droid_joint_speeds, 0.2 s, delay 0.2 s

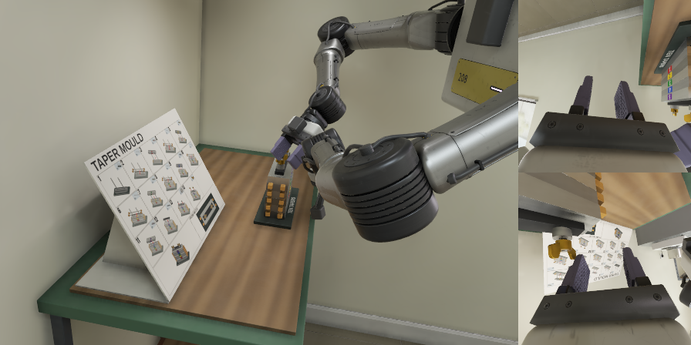R joints 78 57 -119 131 9 -44 77, 421 -174 199, 57 41 -71, -58 81 0, 55. L joints 62 19 -100 107 88 -51 131, 296 -79 152, -41 -50 -76, 77 -64 0, 38. Torso joints 470. Base. Camera 532 766 542, -5 -92 -38, -100 2 8

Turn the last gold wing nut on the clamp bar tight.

[0.10, 0.26, -0.20, 0.07, -0.11, 0.24, -0.08, 0.42, -0.01, 0.00, 0.00, -0.01, 0.00, 0.00, -0.01, 0.60, 0.003, 0.000, 0.000, 0.00]
